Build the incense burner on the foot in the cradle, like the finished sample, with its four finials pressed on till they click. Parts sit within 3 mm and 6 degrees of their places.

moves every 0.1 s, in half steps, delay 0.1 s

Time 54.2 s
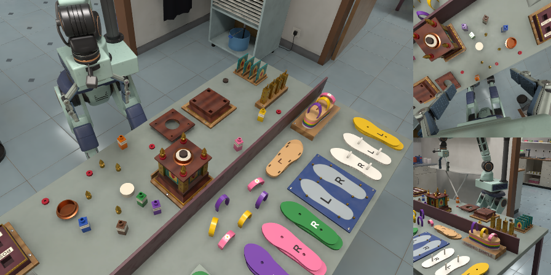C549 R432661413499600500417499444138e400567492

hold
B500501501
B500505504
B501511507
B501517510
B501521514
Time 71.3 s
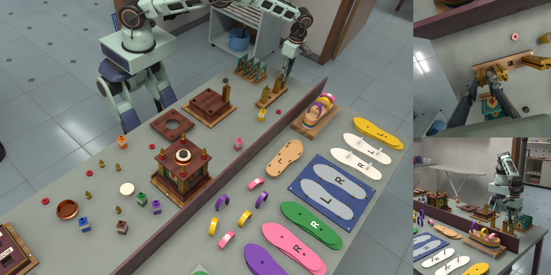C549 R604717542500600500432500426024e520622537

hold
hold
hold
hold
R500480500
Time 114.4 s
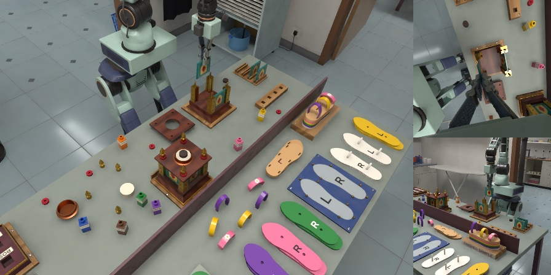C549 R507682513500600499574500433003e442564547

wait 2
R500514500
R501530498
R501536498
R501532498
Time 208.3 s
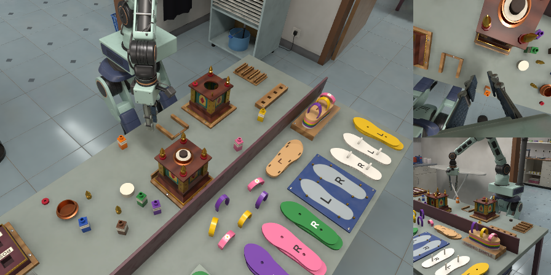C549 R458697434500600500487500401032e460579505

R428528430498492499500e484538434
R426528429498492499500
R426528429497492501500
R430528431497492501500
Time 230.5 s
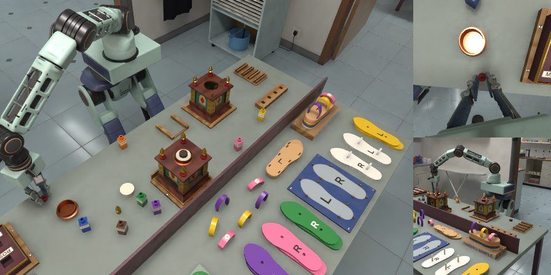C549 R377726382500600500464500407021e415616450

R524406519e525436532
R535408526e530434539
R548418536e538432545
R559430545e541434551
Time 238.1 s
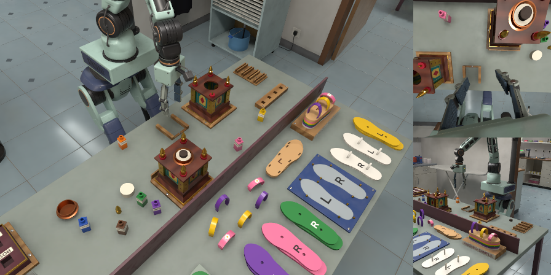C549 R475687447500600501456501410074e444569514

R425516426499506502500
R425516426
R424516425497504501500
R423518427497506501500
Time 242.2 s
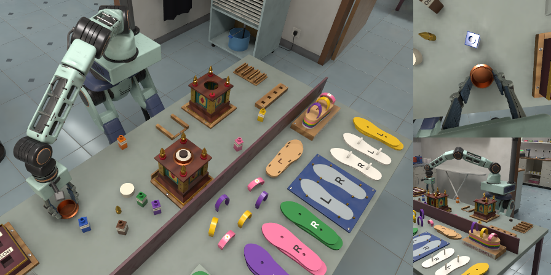C549 R398731373500600500443500418058e425623447

hold
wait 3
R500480500
R502456501
R504426505
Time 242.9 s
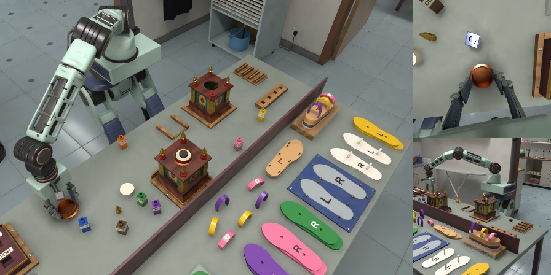C549 R398728373500600500443500418058e425620449

R509408512e518446525
R518400520
R529402529
R536410541
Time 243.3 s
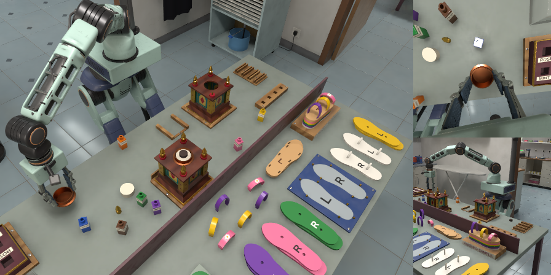C549 R401708377500600500443500418058e429606456

R544420550
R552432557
R556438562
R560446567
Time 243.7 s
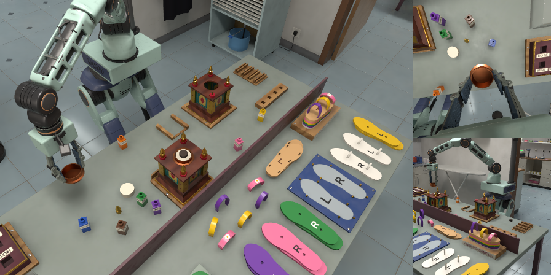C549 R411691388500600500443499418058e436590470

R563454569
R567460574e527452575
R567464574
R567468574
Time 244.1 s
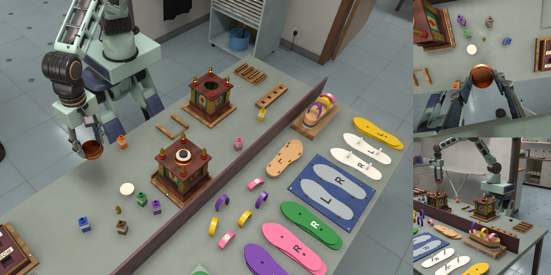C549 R425682404500600499442499418058e441579487

R568470577
R570474578
R568476577
R568478577
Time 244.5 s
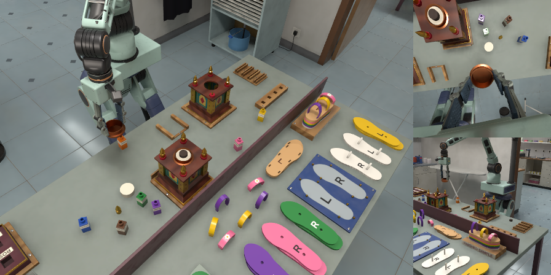C549 R440676420500600499443499418058e440571504

R570480578
R571482579
R570484578
R568486577
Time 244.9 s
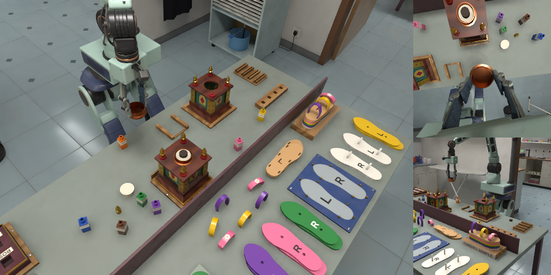C549 R455671437500600499442499418058e433566517

R570486578
R570488578
R571490579
R570492578
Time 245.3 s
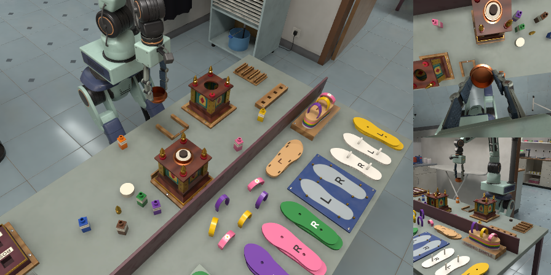C549 R471669454500600499443499418058e427564524

R570494578
R570496580
R570498578
R570502578
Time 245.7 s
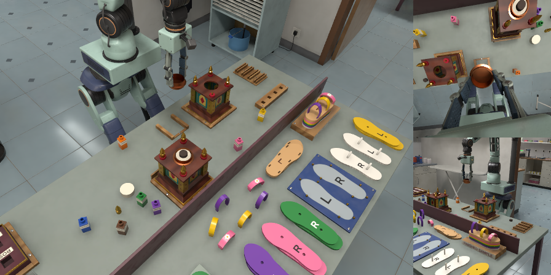C549 R486668472500600499442499418058e426564527

R570506578
R571512579
R569518575
R566530573
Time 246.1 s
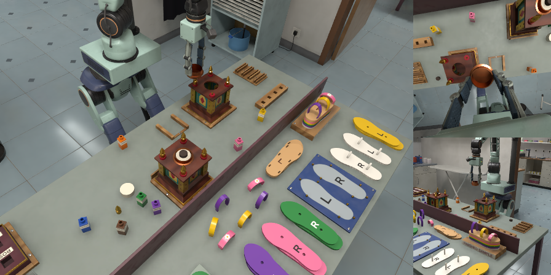C549 R502670489500600499442499418058e432565527

R562542568
R550558556
R538570542e559514508
R520562524
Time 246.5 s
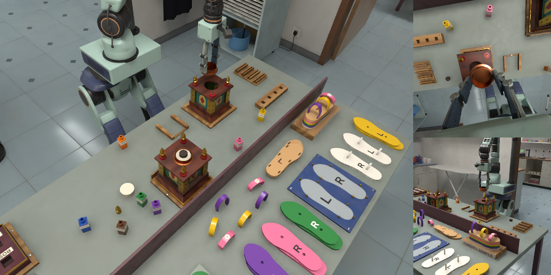C549 R514681503500600499443499418058e445567528

R506542509500500500500
R500522500
hold
hold
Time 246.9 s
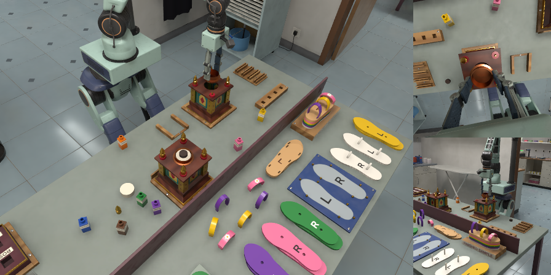C549 R516689505500600500442500418058e449568528

hold
hold
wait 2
R500512500
R500526500
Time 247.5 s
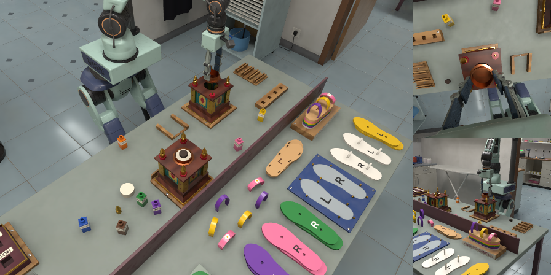C549 R516690505500600500443500418058e449569528

R500532500
R500528500
R497522501
R500516500
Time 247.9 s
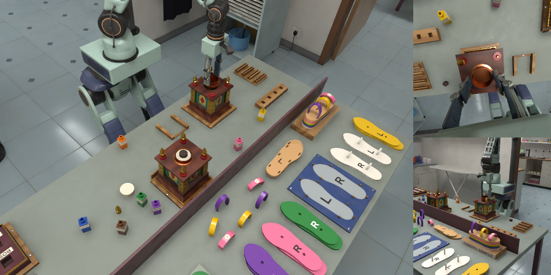C549 R516696505500600500443499418058e453570528

R500516500
R500518500
hold
R500502500
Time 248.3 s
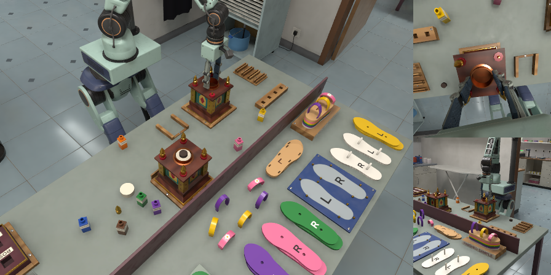C549 R516700505500600500443500418058e455571527

hold
hold
R500500500500500500512
hold
hold
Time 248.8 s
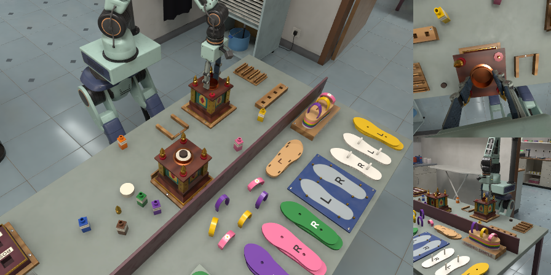C549 R516700505500600500443500418064e455571527

hold
hold
hold
R500478500
R498456496500500500463
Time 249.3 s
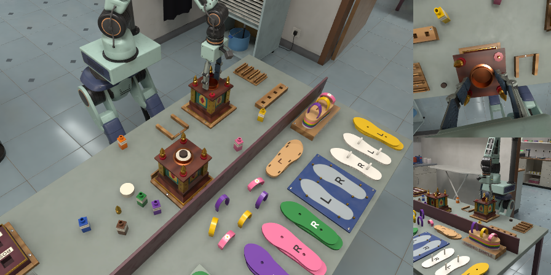C549 R516699505500600500443500418070e454570528

R488444481
R478444463
R463454438
R450470418
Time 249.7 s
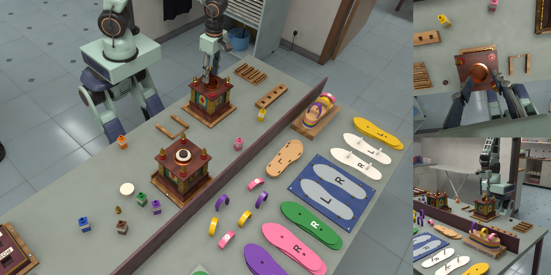C549 R513687499500600500443500418039e445567527

R446486408
R447494407
R444500407
R444504407
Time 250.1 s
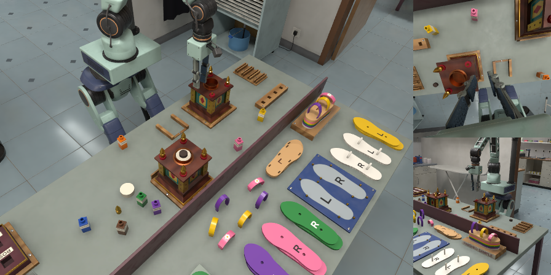C549 R501684479500600500443500418033e442567522

R447506407
R445508406
R446510408
R446510408
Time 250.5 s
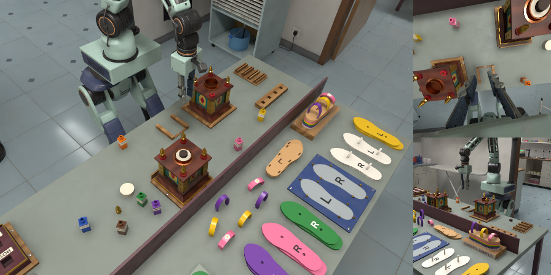C549 R489686458500600501443500418033e444568515

R445512406
R445514406
R444514407e520520451
R446514408e518524448
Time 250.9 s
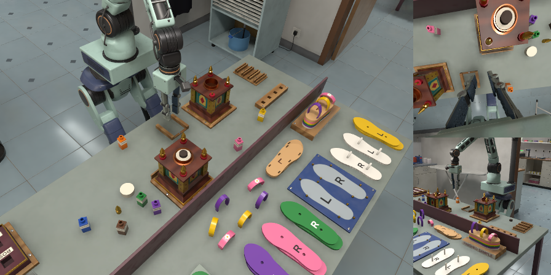C549 R476689438500600501443500418033e448573505

R448516409e512528442
R448518409498500499500e507530439
R446520408e504534437
R448522409
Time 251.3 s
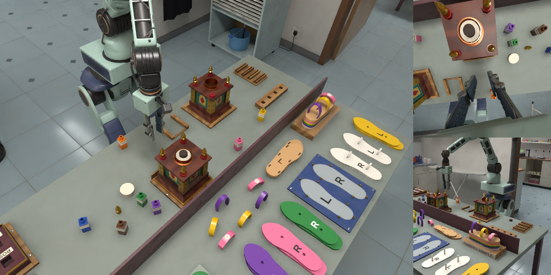C549 R464692418500600501443501418033e450580490

R447522411
R447524411
R447528411
R448534412
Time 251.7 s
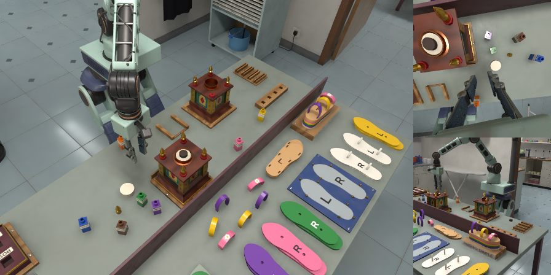C549 R452697398500600501443501418033e448591474

R450542413
R451550419
R458562430
R470570449
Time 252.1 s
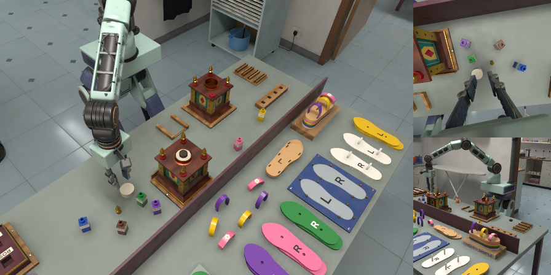C549 R441708380500600501443501418033e443607459

R484562469
R494546487
R499524497
hold
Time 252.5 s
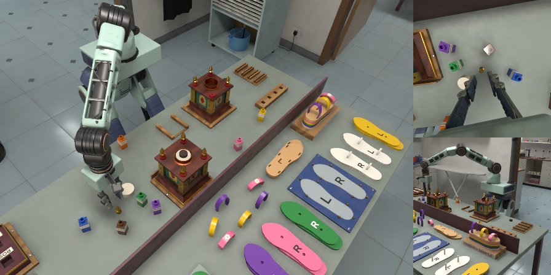C549 R438720374500600501443501418033e441614454

hold
hold
hold
hold
